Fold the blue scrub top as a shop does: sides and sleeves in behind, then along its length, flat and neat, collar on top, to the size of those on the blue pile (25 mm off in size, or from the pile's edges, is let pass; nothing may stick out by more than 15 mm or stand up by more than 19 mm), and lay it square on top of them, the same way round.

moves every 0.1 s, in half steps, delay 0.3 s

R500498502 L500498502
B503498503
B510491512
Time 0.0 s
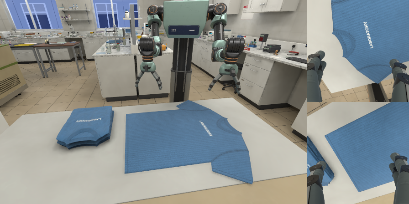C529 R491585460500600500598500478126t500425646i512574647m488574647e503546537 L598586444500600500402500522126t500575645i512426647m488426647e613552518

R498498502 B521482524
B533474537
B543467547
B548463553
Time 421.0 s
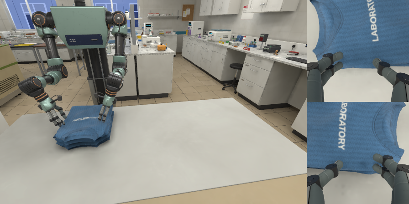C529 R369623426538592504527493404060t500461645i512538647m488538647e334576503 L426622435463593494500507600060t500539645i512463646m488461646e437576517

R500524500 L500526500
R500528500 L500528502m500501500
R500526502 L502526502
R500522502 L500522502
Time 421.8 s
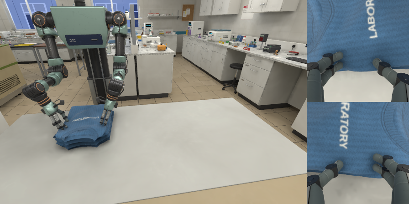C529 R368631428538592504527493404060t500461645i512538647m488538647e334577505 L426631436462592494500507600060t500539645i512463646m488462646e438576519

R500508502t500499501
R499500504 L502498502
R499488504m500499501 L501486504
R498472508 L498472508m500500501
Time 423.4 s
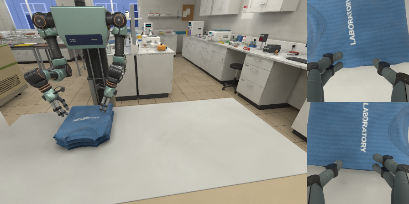C529 R366616442538593503527492404060t500460646i512538647m488538647e335579517 L424616450463593494500507600060t500539646i512462646m488462646e433578530

R500498500
L499498504
R501498496
R502502488 L499498504
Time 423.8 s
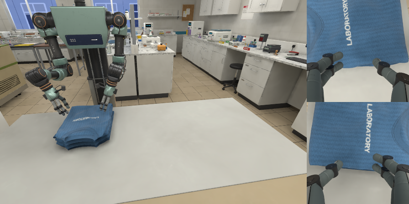C529 R366616444538592504527493404060t500460646i512538647m488538647e335579519 L424616452463593494500507600060t500539646i512462646m488462646e432578532

R507504475
R509508463
R513508456
R513508456
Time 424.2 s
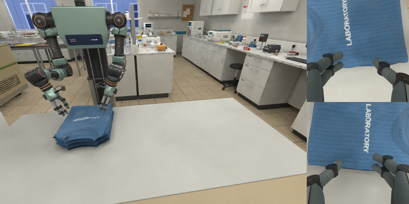C529 R366616442538592504527493404060t500460646i512538647m488538647e335579517 L424615452463593494500507600060t500539646i512462646m488462646e432578532

R513508456
R511508455
R511508455
R511506455
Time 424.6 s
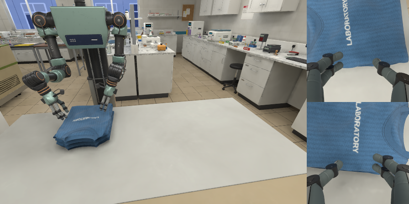C529 R369618434538592504527493404060t500460646i512538647m488538647e336577509 L424616452463593494500507600060t500539646i512462646m488462646e432578532

R511506457
R510506461
R508506469
R506504481
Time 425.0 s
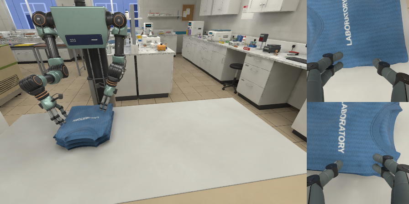C529 R371620424538592504527493404060t500460646i512538647m488538647e337575500 L424616452463593494500507600060t500539646i512462646m488462646e432578532

R502508492
R500512498
R500520502
R500524502
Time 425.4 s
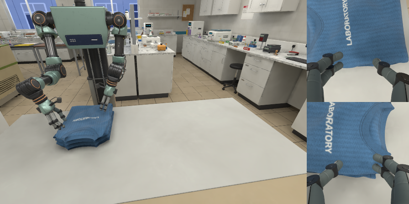C529 R373622417538592504527493404060t500460646i512538647m488538647e337572493 L424616452463593494500507600060t500539646i512462646m488462646e432578532

R499528504
R500526502
R500524502
R500518502
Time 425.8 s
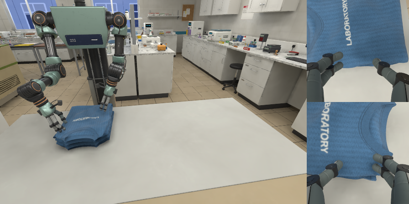C529 R373626417538592504527493404060t500460646i512538647m488538647e337572493 L424616452463593494500507600060t500539646i512462646m488462646e432579532

R498508502m500501499
R496504501t500501499
R494504501
R492504500
